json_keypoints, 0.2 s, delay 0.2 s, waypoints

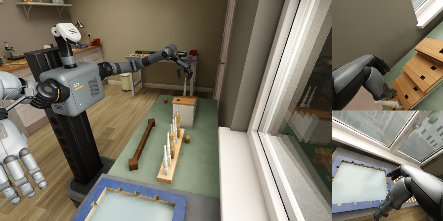R 471 -546 383, 0 0 -100, 91 -42 0, 96, tips 17 -13 122, 29 106 123, 6 107 125, -18 107 121. L 578 506 286, 3 3 -100, -100 1 -3, 54, tips 17 -11 123, 27 -82 124, 6 -82 125, -13 -40 67. Base. Camera 872 -682 703, -30 81 -50, 94 34 -2
{"right": {"points": [470.7, -546.0, 503.0, 418.8, -521.3, 382.8, 523.9, -570.4, 383.2], "thumb": [16.9, -12.8, 121.9], "index": [29.1, 106.0, 123.5], "middle": [5.6, 107.0, 124.6], "ring": [-18.0, 106.9, 121.1]}, "left": {"points": [574.2, 502.3, 405.8, 540.9, 506.4, 284.8, 614.9, 505.8, 287.1], "thumb": [16.8, -11.4, 123.4], "index": [26.7, -81.9, 124.5], "middle": [5.6, -82.2, 124.6], "ring": [-13.1, -39.9, 66.6]}, "base": [0.0, 0.0, 0.000]}

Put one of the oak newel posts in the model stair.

{"right": {"points": [471.2, -546.4, 502.1, 419.2, -521.5, 381.9, 524.3, -570.7, 382.3], "thumb": [16.8, -12.7, 121.9], "index": [29.1, 105.9, 123.5], "ring": [-18.0, 106.8, 121.1]}, "left": {"points": [590.8, 398.3, 406.6, 559.1, 403.6, 285.1, 633.4, 401.6, 288.4], "thumb": [16.9, -11.9, 123.4], "index": [26.8, -81.2, 124.7], "middle": [5.6, -82.8, 124.5], "ring": [-13.4, -40.9, 65.4]}, "base": [0.3, 0.0, 0.000]}
